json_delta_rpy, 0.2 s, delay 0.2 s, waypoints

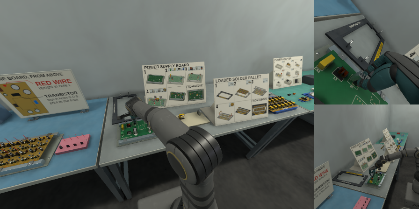R 516 146 59, 0 0 -100, 100 0 0, 2, tips 13 29 105, 13 50 105, 5 37 55. Base. Camera 24 136 528, 78 -21 -59, -26 -97 0

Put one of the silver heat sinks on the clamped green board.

{"arm": {"position": {"x": 0.0, "y": 0.0, "z": -4.0}, "rotation": {"roll": 0.1, "pitch": -0.2, "yaw": 0.1}, "grip": 0.00, "thumb": {"thumb_x": 0.0, "thumb_y": 0.4, "thumb_z": 0.0}, "index": {"index_x": 0.0, "index_y": -0.5, "index_z": 0.0}, "middle": {"middle_x": -0.1, "middle_y": 0.0, "middle_z": -0.2}}, "base": {"forward": 0.5, "left": -0.4, "turn_left": 0.0}}
